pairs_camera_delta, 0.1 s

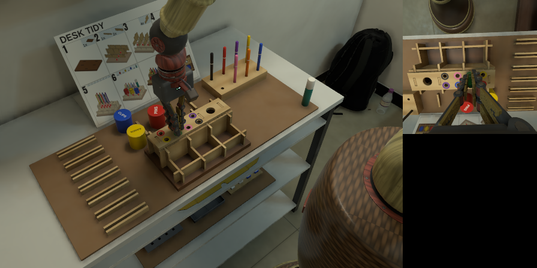R -66 -24 960, 2 67 74, -79 46 -40, 7. Base. Camera 1604, -1 -68 -74

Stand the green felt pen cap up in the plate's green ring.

position x=+1 y=+2 z=+2 rotation rx=-0.1 ry=+0.0 rz=+0.0 grip=+12 | base forward=+0 left=+0 turn_left=+0.0
